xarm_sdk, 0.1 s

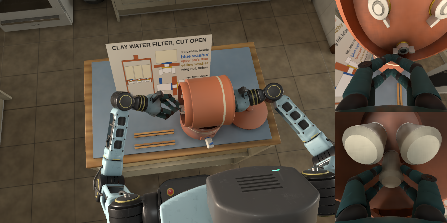R 415 -77 1030, -2 97 -24, 100 0 -10, 35, tips 18 -26 131, 19 26 131, -19 24 130, -19 -24 130. L 437 68 1006, -4 -85 -53, -100 -1 10, 0, tips 19 5 130, 19 -5 130, -19 -5 129, -19 5 129. Base. Camera 110 136 1941, 32 -4 -95, -13 -99 0
right.set_servo_cartesian([415.0, -77.1, 1030.0, -157.7, -74.9, 68.3])
right.set_gripper_position(265)
right.move_thumb(18.3, -25.5, 130.7)
right.move_index(18.6, 25.5, 130.5)
right.move_middle(-18.6, 24.0, 130.3)
right.move_ring(-18.6, -23.6, 130.4)
left.set_servo_cartesian([437.0, 67.8, 1006.0, 169.6, -57.3, -80.7])
left.set_gripper_position(0)
left.move_thumb(18.6, 4.8, 130.2)
left.move_index(18.6, -5.1, 130.0)
left.move_middle(-18.6, -5.4, 129.3)
left.move_ring(-18.6, 4.7, 129.5)
base.move(0.0, 0.0, 0.0)

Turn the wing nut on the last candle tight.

right.set_servo_cartesian([414.8, -77.0, 1029.8, -157.4, -74.8, 68.3])
right.set_gripper_position(154)
right.move_thumb(17.3, -1.6, 121.8)
right.move_index(22.6, -10.4, 112.6)
right.move_middle(-14.6, -9.9, 114.3)
right.move_ring(-14.6, 10.4, 114.3)
left.set_servo_cartesian([441.1, 67.1, 1012.4, 169.5, -57.3, -80.5])
left.move_thumb(18.7, -15.6, 119.0)
left.move_index(18.6, 23.8, 110.9)
left.move_middle(-18.6, 21.5, 112.4)
left.move_ring(-18.6, -22.8, 111.5)
base.move(0.0, -0.1, 0.0)
